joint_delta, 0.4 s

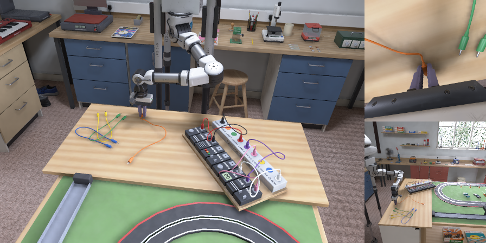R joints -43 77 108 130 111 86 -89, 551 -142 14, 0 1 -100, -1 -100 -1, 12. Torso joints 671. Base. Camera 1778 253 890, -80 -12 -58, -16 99 2

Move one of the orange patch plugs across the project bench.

R501500499500499500500514 B500500500
